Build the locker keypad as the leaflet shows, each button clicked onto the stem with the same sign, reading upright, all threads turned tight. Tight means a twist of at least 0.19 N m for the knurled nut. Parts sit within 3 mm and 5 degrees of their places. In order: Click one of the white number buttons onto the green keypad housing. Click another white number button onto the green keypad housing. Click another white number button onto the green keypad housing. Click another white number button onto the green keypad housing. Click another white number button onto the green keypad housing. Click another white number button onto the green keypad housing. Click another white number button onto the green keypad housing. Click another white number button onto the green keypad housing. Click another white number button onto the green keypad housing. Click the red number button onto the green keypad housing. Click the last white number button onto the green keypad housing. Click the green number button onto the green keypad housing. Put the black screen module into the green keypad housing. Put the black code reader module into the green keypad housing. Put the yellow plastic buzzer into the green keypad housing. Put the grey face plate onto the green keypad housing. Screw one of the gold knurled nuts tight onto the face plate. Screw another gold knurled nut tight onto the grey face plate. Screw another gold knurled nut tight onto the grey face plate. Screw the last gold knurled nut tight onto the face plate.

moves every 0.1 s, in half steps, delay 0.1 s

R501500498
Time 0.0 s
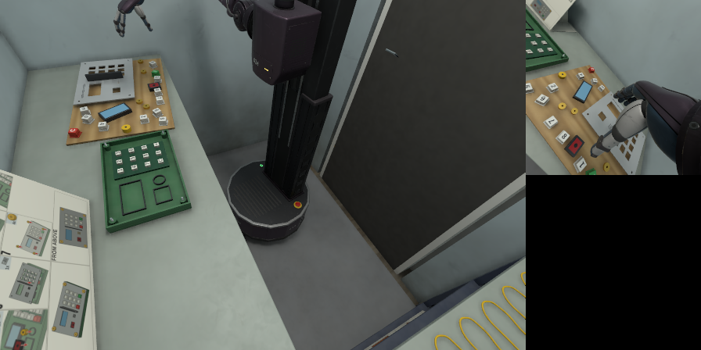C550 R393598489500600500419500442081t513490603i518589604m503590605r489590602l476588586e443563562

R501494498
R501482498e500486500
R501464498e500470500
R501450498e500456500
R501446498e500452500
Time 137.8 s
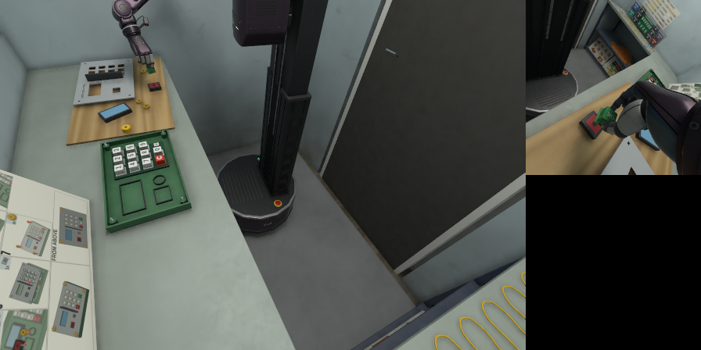C550 R391637500500600500574500432010t513524604i513556605m506538553r491535547l482535543e411569560

R515498450500442500500e473496425
R515498450500440500500e472480414
R512498455501448502500e474474416
R509500464501460502500e484478434
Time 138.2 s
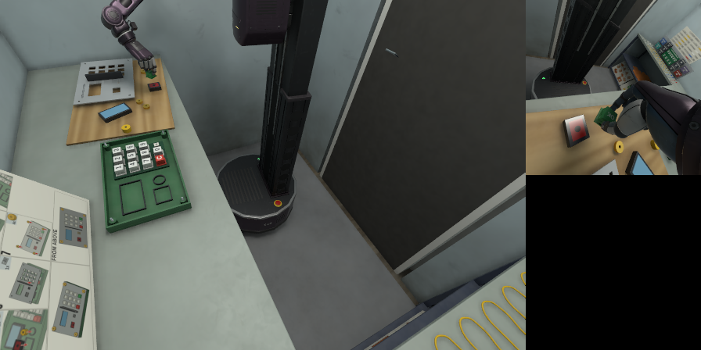C550 R394637490500600500594500465010t513524604i513556605m506538553r491535547l482535543e405567544

R507498479501474502500e490486457
Re497492482
R503498497
hold
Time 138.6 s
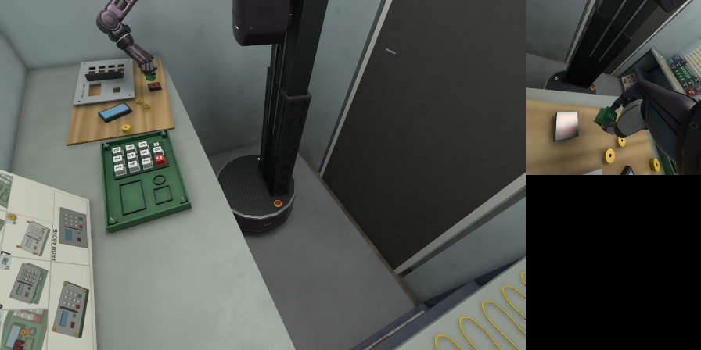C550 R394637488500600500597500476010t513524604i513556605m506538553r491535547l482535543e404565539

hold
hold
B501500507
B502501518
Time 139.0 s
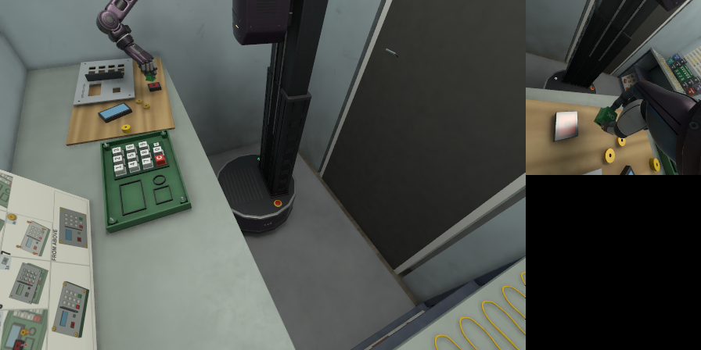C550 R394637487499600500597500477010t513524604i513556605m506538553r491535547l482535543e404565538

B504502532
B505503545
B506504557
B507505566
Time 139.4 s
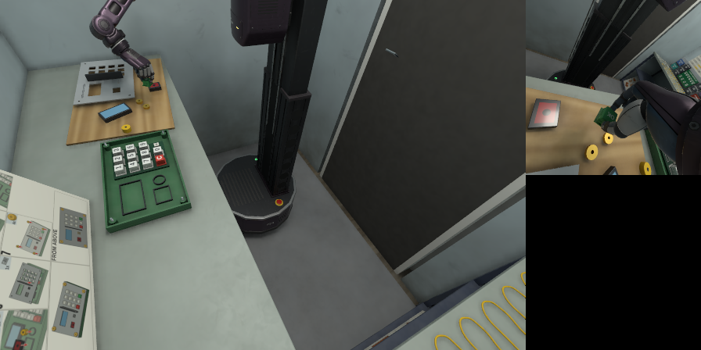C550 R395637471499600500599500488010t513524604i513556605m506538553r491535547l482535543e398565524

B508505572
B509506578
B509506581
B509506580
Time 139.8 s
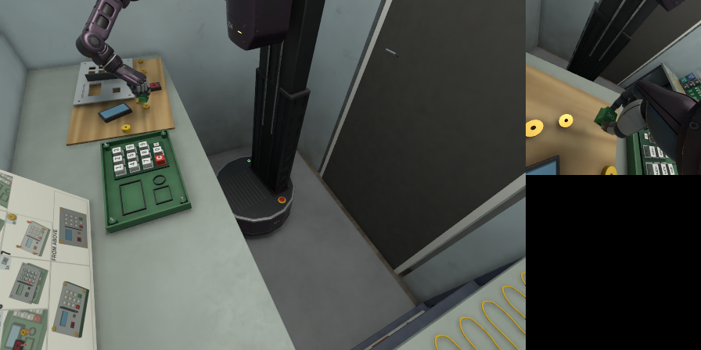C550 R400637444500600500600500510010t513524604i513556605m506538553r491535547l482535543e392565496

B509505578
Rt502514495r500501500 B508505571
B507504563
R503498503500500500500 B506504553
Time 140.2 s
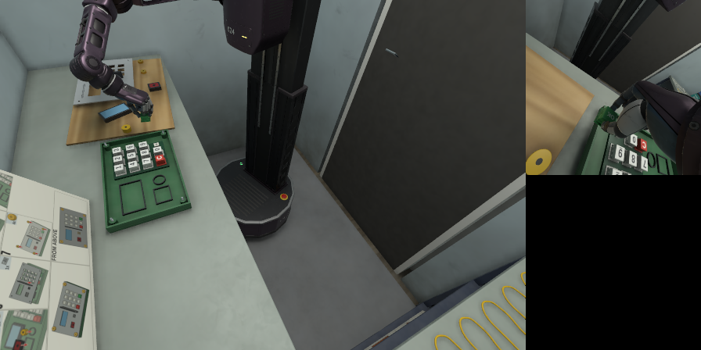C550 R409637421500600500596500528010t513524604i513556605m506538553r492535547l482535543e392565474

B505503542
B503502530
B501501515
hold
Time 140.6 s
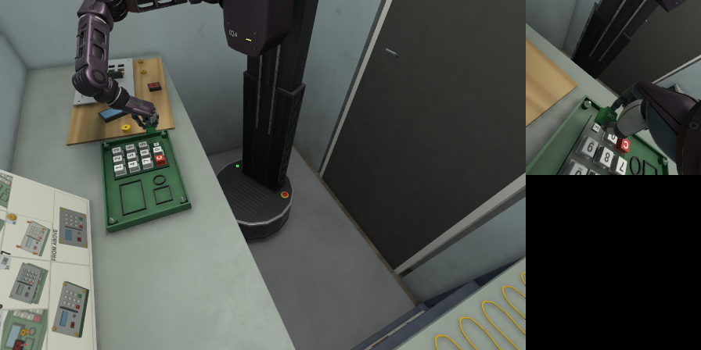C550 R417637409500600500592500539010t513524604i513556605m506538553r492536547l482535543e394565456

R502498501
hold
hold
R509518489500498500500e510506485
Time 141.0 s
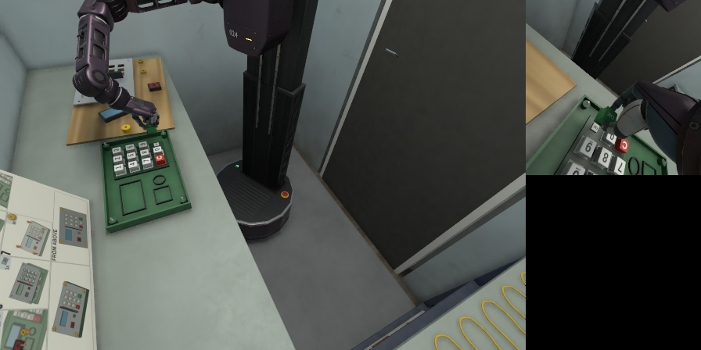C550 R417637409500600500592500539010t513524604i513556605m506538553r492536547l482535543e394565456

R514536484500496500500e520514467
R513550486e522524467
R507550494
R504538499
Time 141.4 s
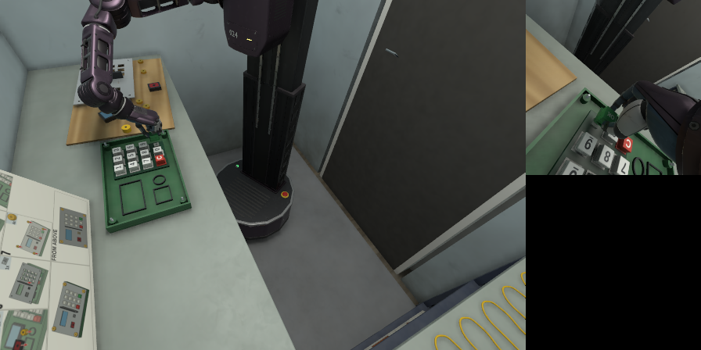C550 R418645407500600500591500541010t513524604i513556605m506538553r492536547l482535543e398569451

R502522501
hold
hold
hold
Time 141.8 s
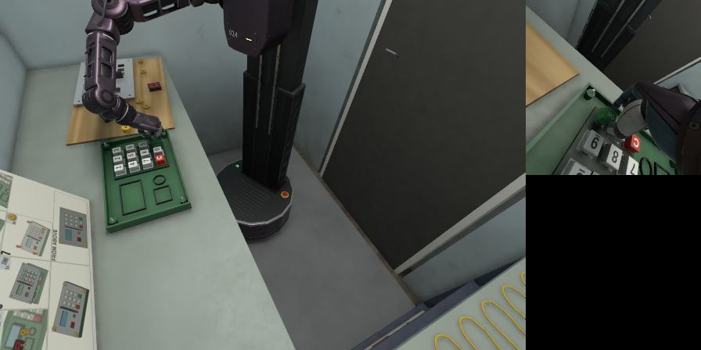C550 R418648407500600500591500540010t513524604i513556605m506538553r492536547l482535543e398571451

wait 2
R500500500502502499500
R498502499502504499500
hold
R502502499
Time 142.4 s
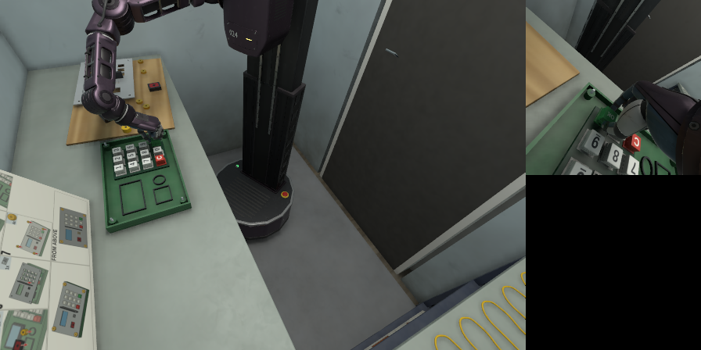C550 R418649407500600501592499539010t513524604i513556605m506538553r492536547l482535543e399572451

R502504501
R502506501
R502510501
R502512499
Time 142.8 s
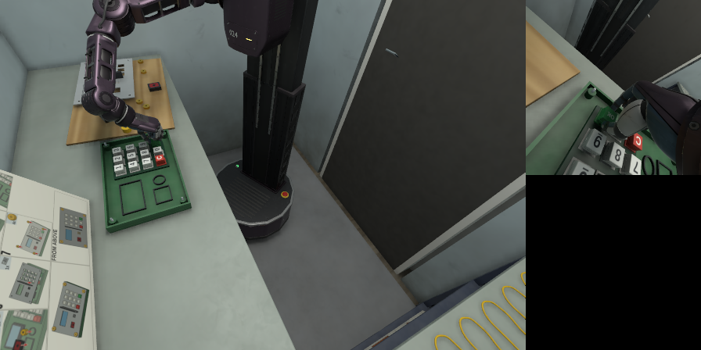C550 R418650407500600501592499539010t513524604i513556605m506538553r492536547l482535543e399573451

R502514499
R502514501
R502512501
R502512501
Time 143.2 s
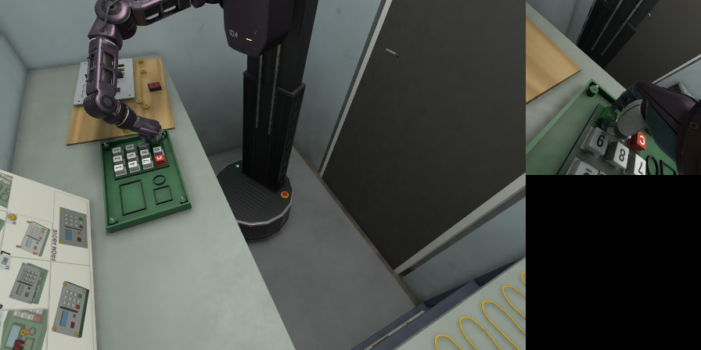C550 R418652407500600501592499539010t513524604i513556605m506538553r492536547l482535543e400574450

hold
R502508499500500500500
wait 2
R502504499t501510498i501490498
R502502499t500504499i500496499
R502498499t500499500i500501500
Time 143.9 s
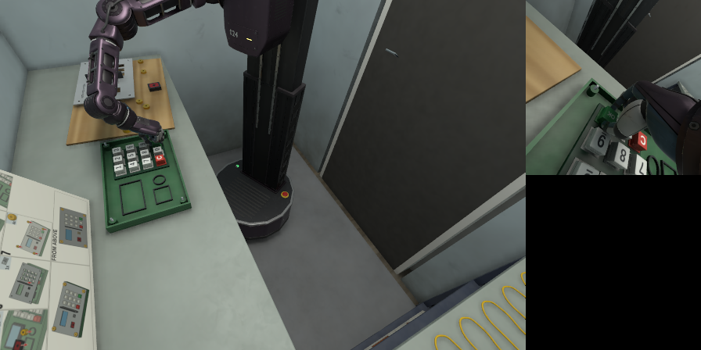C550 R418652407501600501592499539011t513524604i513556605m506538553r492536547l482535543e400575450

R502492499t500498500i500502500
R502468499e491474505
R497440505500504500500e481452514
R474424526500518500500
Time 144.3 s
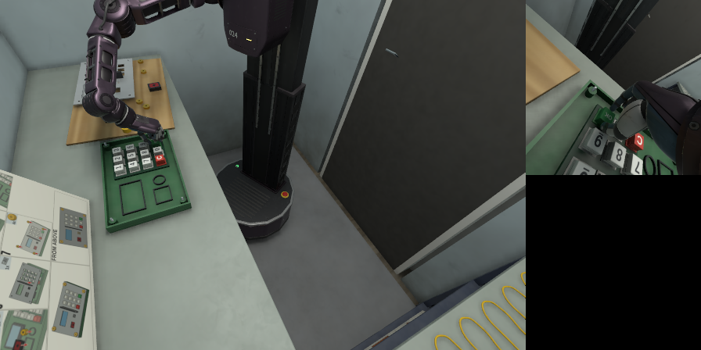C550 R418647406500600500592499538014t513522604i513559605m506538553r492536547l482535543e398570451

R447428550500534500500t500498500m500499504r500499503l500499501
R422452570500550500500i500501500m500498506l500498505
R410478581500560500500t500498500m500498506r500498504l500499503e451480624
R405496584502564499500m500500505r500499504l501498503e464488618
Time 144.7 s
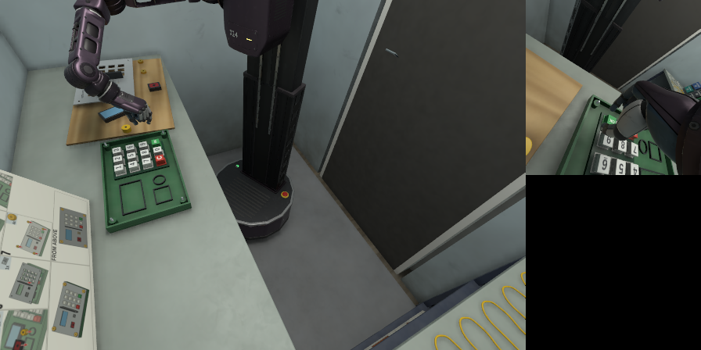C550 R407637416500600500599500515015t513520604i513559605m506536557r492535550l482533545e390563465

R405498584502566499500t500499500m500501504r500499504l501499503
R405500584500564500500r500500504l501500503
R407500584500562500500r500500502
R403500585501564502500r500500501l500500501
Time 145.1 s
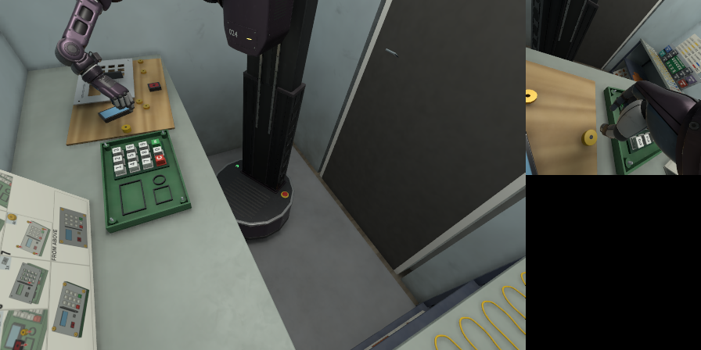C550 R385637435501600500594499467016t513519604i513560605m506537562r492534555l482533549e384562493

R407498582501562502500l500500501
R424500569501552502500
R444500553500538500500
R467498530501524502500
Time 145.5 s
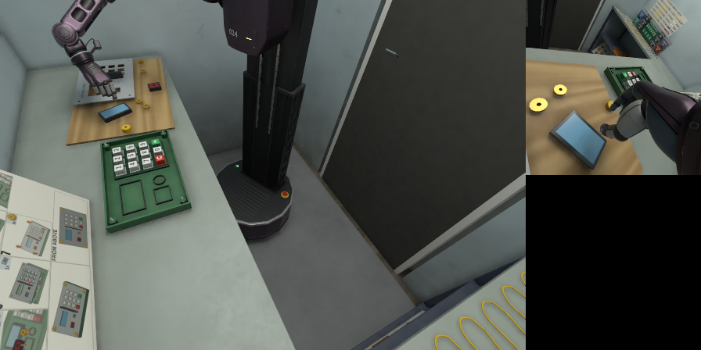C550 R370637449501600500577499436016t513519604i513560605m506537562r492534555l482533550e386563507

R481498516501514502500
R493500506
hold
hold
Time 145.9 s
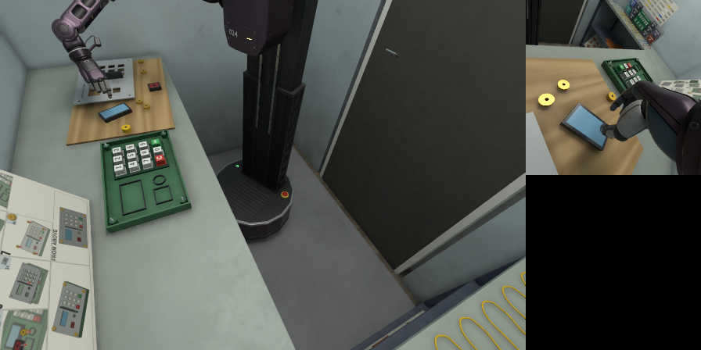C550 R367637451500600500572500431016t513519604i513560605m506537562r492534555l482533550e386563509

hold
R502510499t500486500i500513500e500516500
R502524499t500481500i500518500e498520492
R502540501t500483500i500516500
R500546500
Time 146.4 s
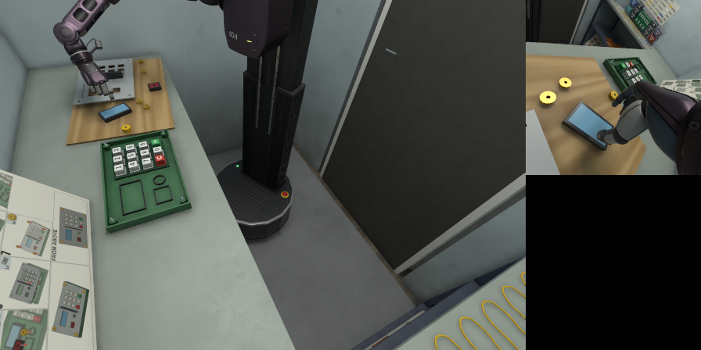C550 R367641451500600500573500431040t513503604i513576605m506537562r492534555l482533550e386566508

R502552499500502500500
R502552499
R502546499
R502540501
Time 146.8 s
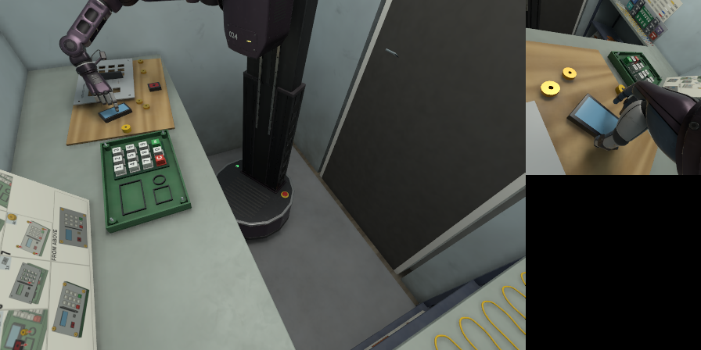C550 R367652451500600500572500431045t513500604i513578605m506537562r492534555l482533550e386571504

R502528499
R502518501
R502508499
hold
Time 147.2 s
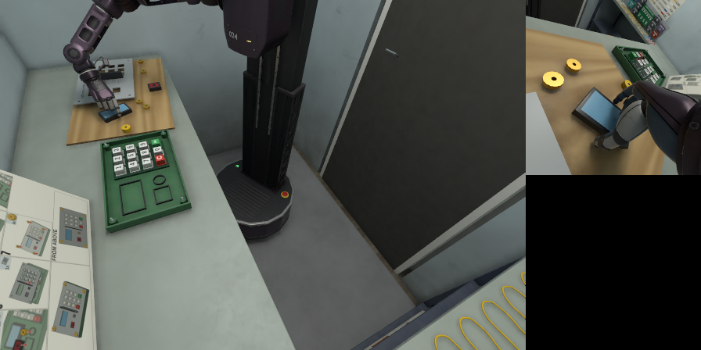C550 R367656451500600500572500431045t513500604i513578605m506537562r492534555l482533550e386574503

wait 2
Rt500507500i500494500
hold
Ri500494500
Rt500505500i500494500
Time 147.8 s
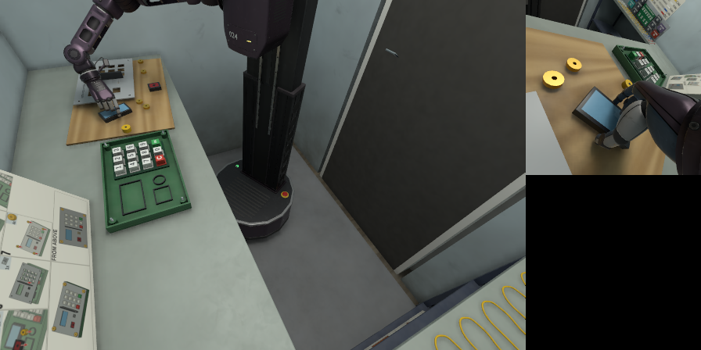C550 R367656451500600500572500431037t513506604i513573605m506537562r492534555l482533550e386574503

Ri500494500
Rt500502500i500497500
Rt500508500i500491500m500500499r500500499l500500499
Rt500515499i501485499m500500497r500500497l500500498
R502482499t501517499i502483498l501500498
R502456499t501519498i502482498m500500497l501500498
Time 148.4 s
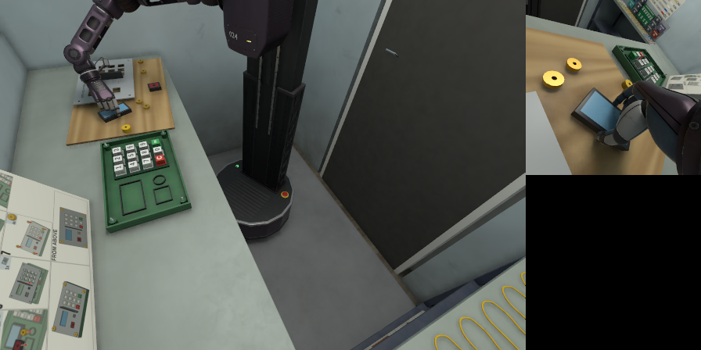C550 R367655451500600500572500431033t513507604i513570605m506537560r492534553l482533548e386573503

R507424490500506500500m500500497r500500498l501500498
R518400474500516500500r500500498
R531410448500530500500m500500497r500500498l500500498
R544446419500546500500
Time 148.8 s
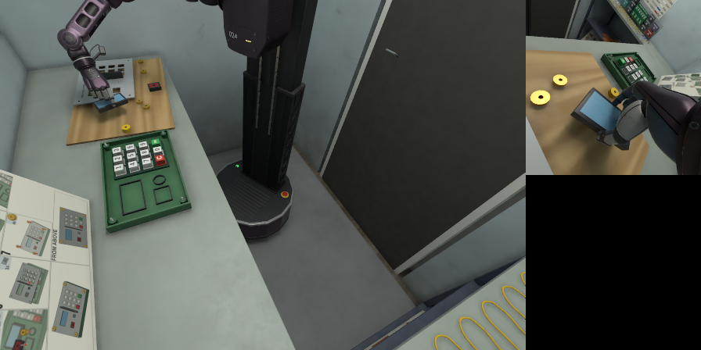C550 R368641448500600500567500426033t513508604i513570605m506537557r492534551l483533546e386568508

R551482401502558499500m500500498r500500498l500500498
R555496391502562499500m500500498r500501498e491480461
R553500398500560500500
R548498412498552501500
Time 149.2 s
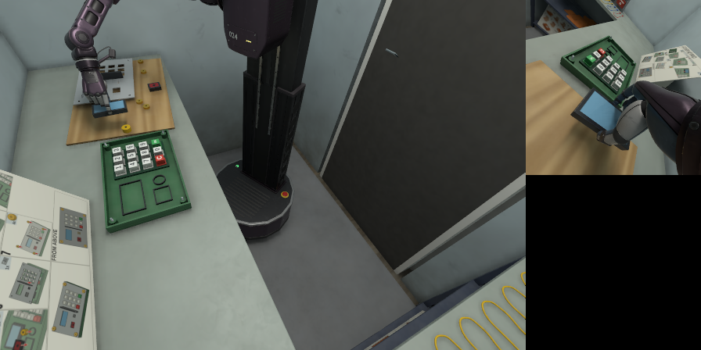C550 R378637427500600502531502405033t513508604i513570605m506537554r492534549l482533544e385562504

R543498422498546501500
R538498429498542501500t502518498m500501499r500501499l500501499e499464428
R538498434498540501500e501486435
R538498434500540500500e501512452
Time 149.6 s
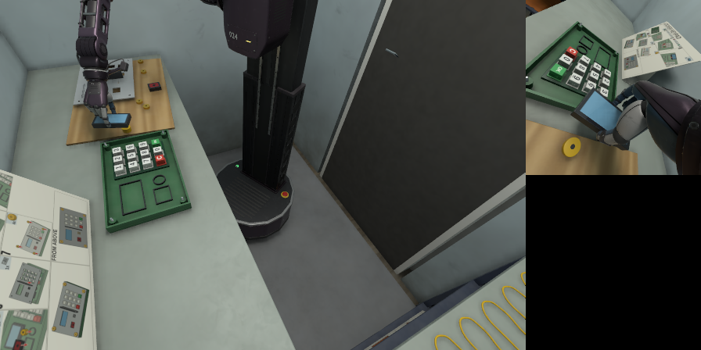C550 R386637413500600501503501400033t513508604i513570605m506538553r492535548l482534544e385556491

R538500429500542500500e503532449
R543498415498552501500r499501499l500501499
R551498401498560501500
R557496391498564501500
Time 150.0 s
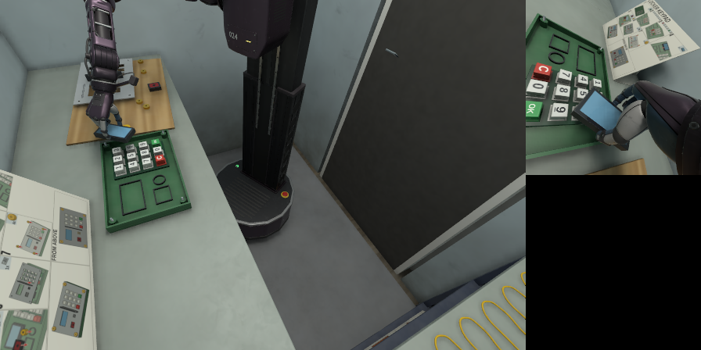C550 R392637399501600501476501403034t513508604i513570605m506538553r492536547l482534543e385561482

R559498390499564502500e544526374
R557498391499564502500
R555498391499564502500
R555498393500564500500e594518366
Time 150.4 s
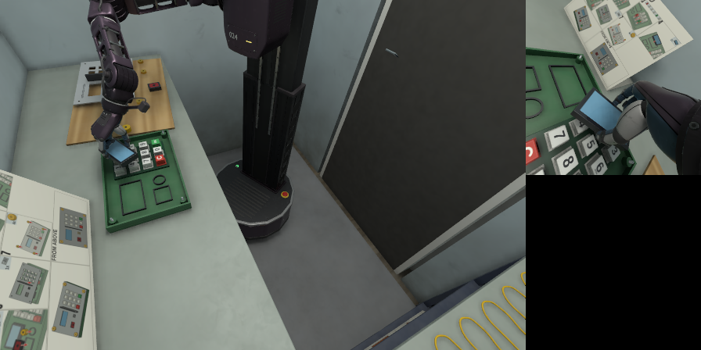C550 R403637378501600500438501422034t514508604i513570605m506538553r491536547l482535543e393567459

R555506398500562500500e610518374
R552526404501558502500
R545550423501548502500
R528564457501528502500
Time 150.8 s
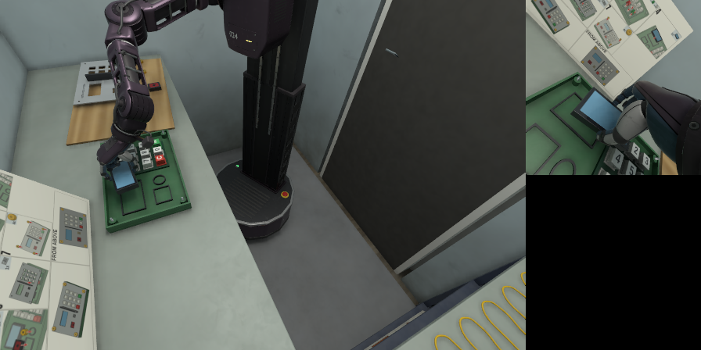C550 R412640358501600501412501452034t514508604i513570605m506538553r491536547l482535543e413572435

R511562487
R499546502498502501500
R499526504e509526502
R501508502
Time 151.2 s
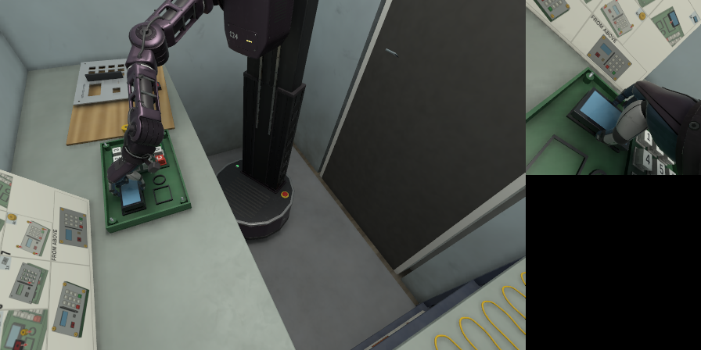C550 R415651355501600500409501459034t514508604i513570605m506538553r491536547l482535543e427582428

hold
hold
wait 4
R501500502
hold
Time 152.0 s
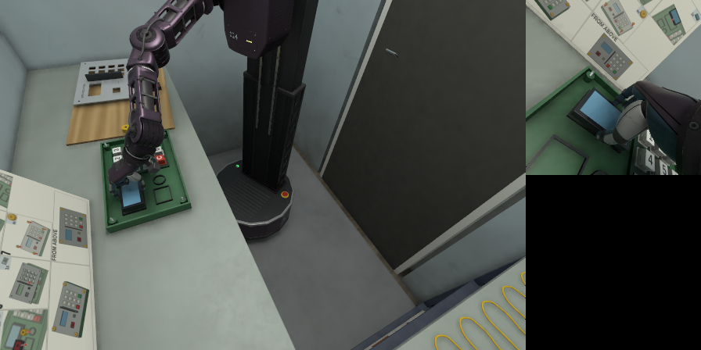C550 R414652355501600500409501459034t514508604i513570605m506538553r491536547l482535543e427583428

hold
R502498501
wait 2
R500500500501500498500
R498502501503502495500
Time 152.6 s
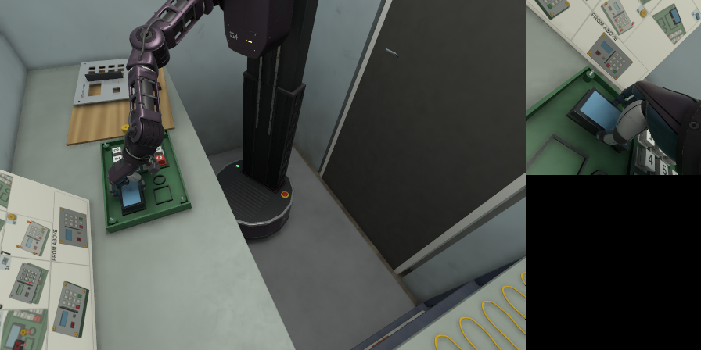C550 R414652355501600500409501459034t514508604i513570605m506538553r491536547l482535543e427583428

R500506500505502495500e514514498
R500508500
R499506502
R495502504
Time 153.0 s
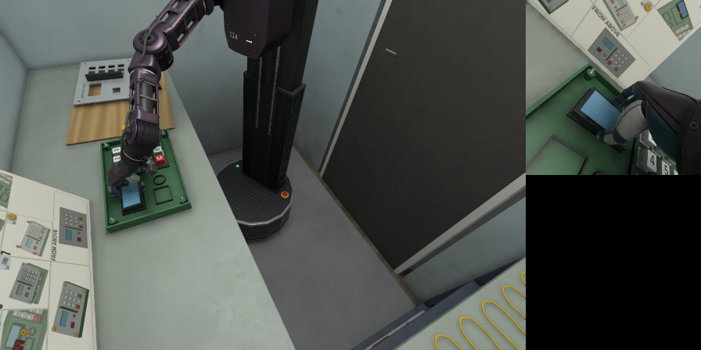C550 R414653355504600502409504460034t514508604i513570605m506538553r491536547l482535543e429585428

R497504505497500505500e494514508
R501504502496500507500e498516509
R505504503496500507500
R504504501
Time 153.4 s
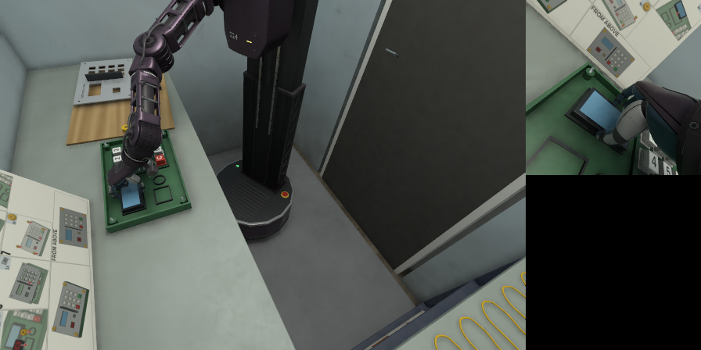C550 R413654355500600500409500460034t514508604i514570605m506538553r491536547l482535543e428587429

R504504501
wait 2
Rt500509499i500491499
R502498501t500499500i500499500
Rt500498500i500502500
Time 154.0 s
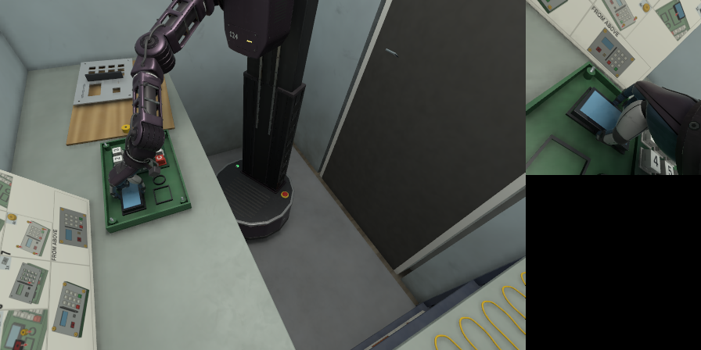C550 R414655355500600500409500460035t514507604i513571605m506538553r491536547l482535543e429588429

R502496501t500496500i500504500
R502492501t500496500i500504500
R502484501
R502462499i500502500m500499504r500500501l500499501
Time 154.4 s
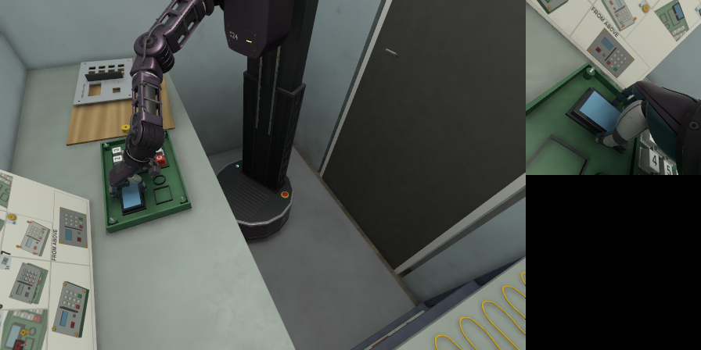C550 R414654355500600500408500460041t514503604i513575605m506538553r491536547l482535543e428587429

R501440504m500500505r500498505l500498504
R495420526500494500500t499500500m500500505r500499504l500499503e428448526
R489416557500488500500m500500505r500498504l501499505e400422544
R481440595500482500500r500498503e387408565
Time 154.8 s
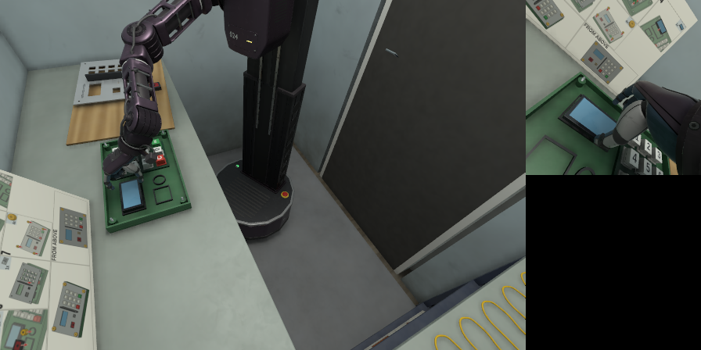C550 R413640360499600499410499456042t513502604i513576605m506538559r491534551l482533546e415578434

R475474619502478499500m500499504r500499503l501500503e397410578
R473496634502476499500e406432595
R473500634503476497500l500500501e417458606
R474500632503476497500r500500501l500500501e426478616
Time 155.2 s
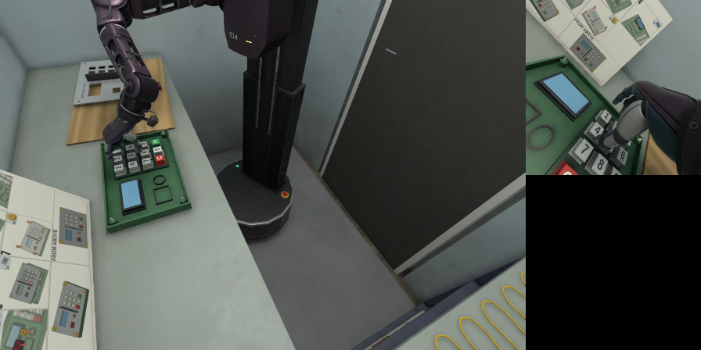C550 R407637383499600499418499443041t513502604i513576605m506537562r491533554l482533549e397564451

R474502632502476499500e437488623
R476500631502474499500r500501501e445496638
R478500629502474499500e457498643
R481502605502480499500e472498622
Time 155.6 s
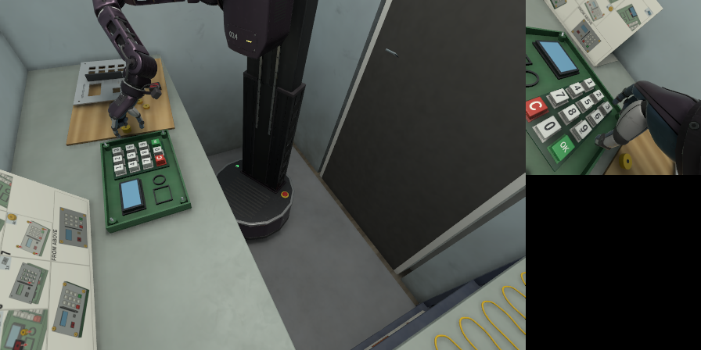C550 R402637408500600500428499430041t513502604i513576605m506537562r491534555l482533550e386563477

R488500576500486500500e487494587
R496500538e494496547
R499500513
R500502500502500499500
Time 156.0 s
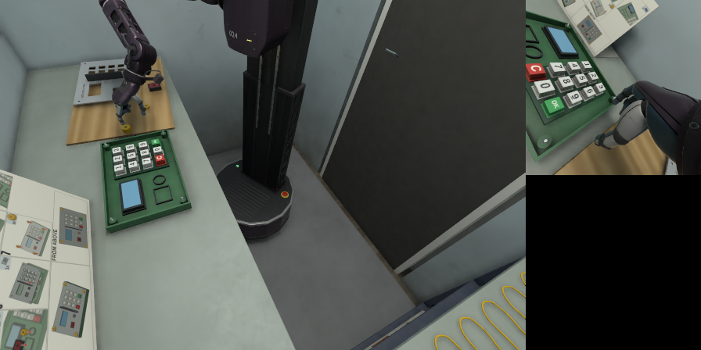C550 R401637419500600499433499426041t513502604i513576605m506537562r491534555l482533550e385563488

hold
hold
B498498496
B491494485
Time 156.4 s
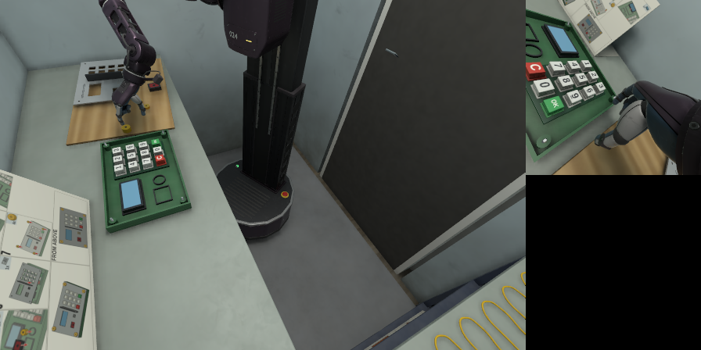C550 R400637419500600500433500426041t513502604i513576605m506537562r491534555l482533550e385562489

B481488468
B471482451
B463477438
B459474432
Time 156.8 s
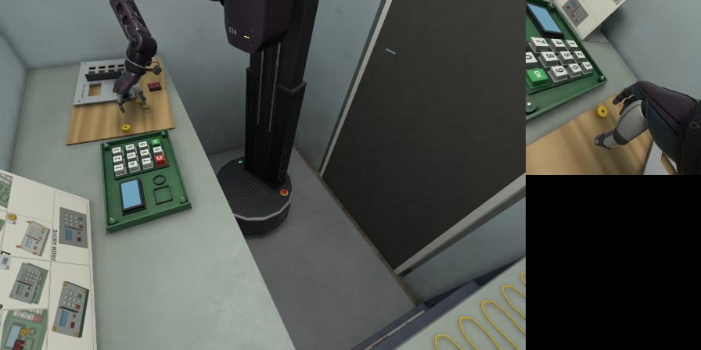C550 R394637445500600500424500435041t513502604i513576605m506537562r491534555l482533550e387562517

B457473429
B459475432
B464478440
R505498495 B471482451
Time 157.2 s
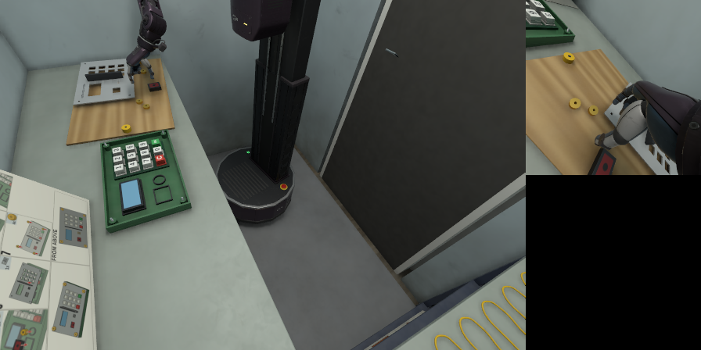C550 R390637483500600500414500449041t513502604i513576605m506537562r491534555l482533550e394562549

B480487466
B491494484
hold
hold
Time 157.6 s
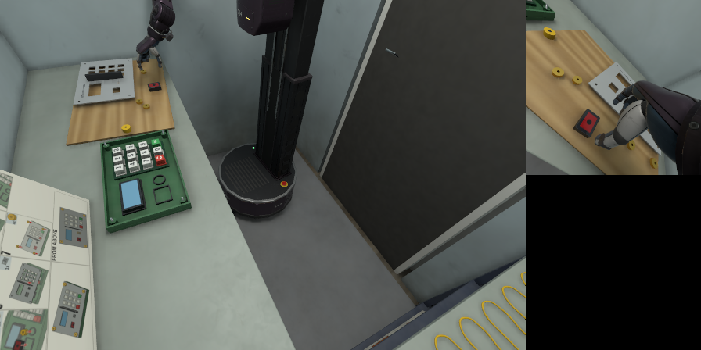C550 R391637501500600500410499456041t513502604i513576605m506537562r491534555l482533550e402562570

hold
hold
hold
hold
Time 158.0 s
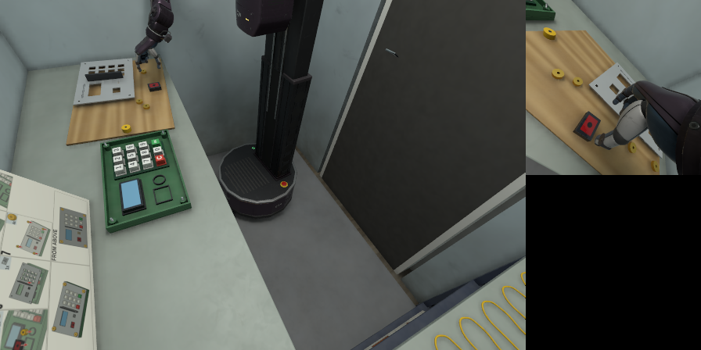C550 R391637500500600500410500456041t513502604i513576605m506537562r491534555l482533550e402562570

hold
hold
R501520498t500501500
R501540498
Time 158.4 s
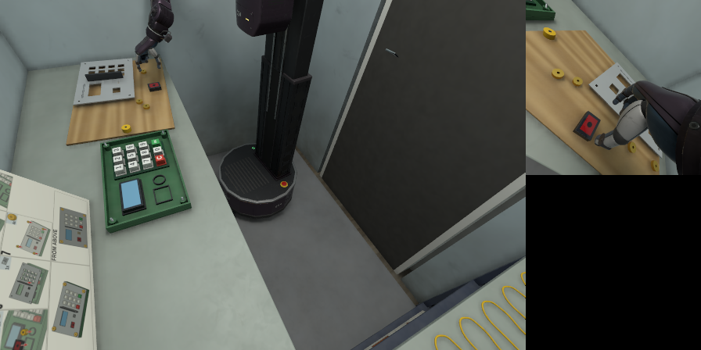C550 R391638500500600500410500456041t513502604i513576605m506537562r491534555l482533550e402563570

R503562497500498500500
R503572495
R503568497e498536480
R501552498
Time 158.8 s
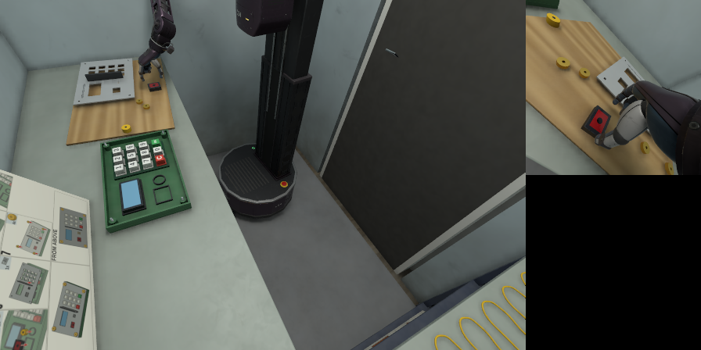C550 R391651499500600500411500455041t513503604i513576605m506537562r491534555l482533550e402570566

R502534499
R502520499
hold
hold
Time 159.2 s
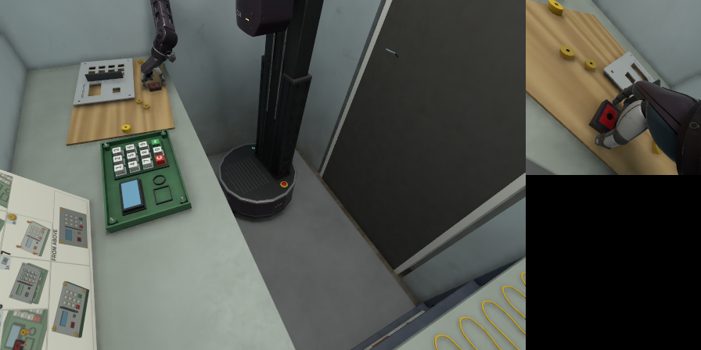C550 R391656499500600500411500455041t513503604i513576605m506537562r491534555l482533550e402573565

hold
Rt500505500i500495500
R502500499
Ri500495500
Rt500504500i500495500
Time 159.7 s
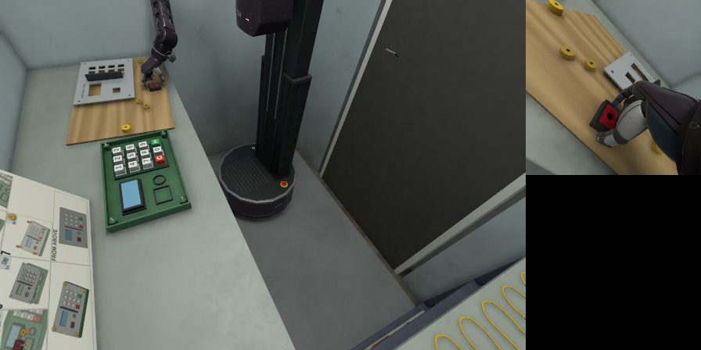C550 R391656499500600500411500455034t513507604i513571605m506537562r491534555l482533550e402573565

Rt500504500i500495500
Rt500504500i499495500
Rt500502500i500497500
Rt500508499i500492499m500500498r500500499l500500499
Rt501514499i502486498m500500497r500500497l501500498
